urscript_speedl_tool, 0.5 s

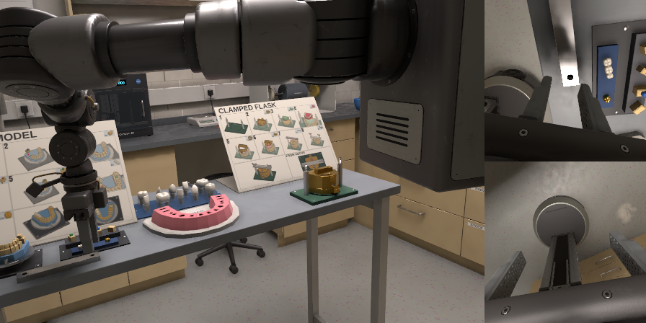R 421 39 781, 0 100 0, 98 0 21, 110. L -343 333 714, 0 100 0, -14 0 99, 36. Base. Camera 380, -1 24 97, 100 6 0

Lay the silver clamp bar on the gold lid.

speedl(in_tool([0.000, 0.000, 0.000, 0.00, 0.00, 0.00]), a=5) # right
rq_move(0) # right
speedl(in_tool([0.110, -0.018, 0.021, 0.00, 0.00, -0.60]), a=5) # left
rq_move(172) # left
set_base([0.000, 0.000, 0.000])
